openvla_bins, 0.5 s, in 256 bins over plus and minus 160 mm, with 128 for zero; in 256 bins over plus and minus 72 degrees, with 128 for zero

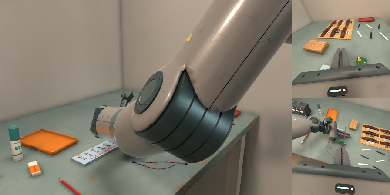R 111 -1 699, -58 65 50, 49 -21 85, 2. L -15 113 871, 31 20 93, 94 9 -33, 8. Camera 1167, -1 -96 -28

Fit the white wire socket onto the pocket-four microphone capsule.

128 128 128 128 128 128 0 128 128 128 128 128 128 46
